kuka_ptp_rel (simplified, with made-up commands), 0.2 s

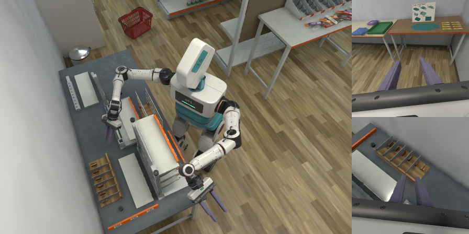R joints 77 69 -72 106 -112 67 40, 578 -348 237, 58 5 -81, 1 -100 -5, 26. L joints 120 26 -119 54 -122 100 90, 639 482 483, 21 86 -47, 97 -24 0, 54. Torso joints 329. Base. Camera 955 466 1709, -44 -31 -84, -56 83 -1

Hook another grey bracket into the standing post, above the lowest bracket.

R: PTP_REL {A1 -1.58, A2 -7.88, A3 -1.50, A4 -8.80, A5 -5.76, A6 0.68, A7 7.23}
